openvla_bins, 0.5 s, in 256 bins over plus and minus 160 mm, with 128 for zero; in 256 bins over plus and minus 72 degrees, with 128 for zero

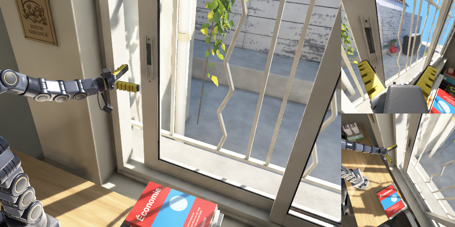R -120 -118 969, 93 -26 27, 37 59 -72, 88. Camera 1725, 2 -82 -57

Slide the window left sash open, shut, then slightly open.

done
